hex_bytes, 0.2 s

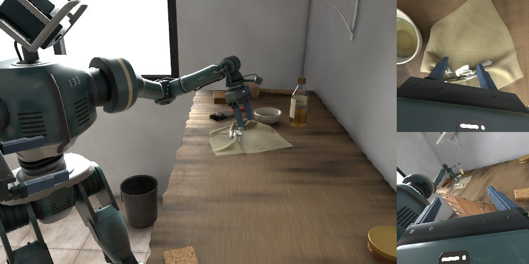R -292 298 569, 74 7 67, 64 24 -73, 110. L 164 460 1153, 27 95 -15, -53 1 -85, 66. Camera 1417, -1 40 92, 100 2 0

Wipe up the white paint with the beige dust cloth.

8008008008008008000008B38D083775C8009B3594
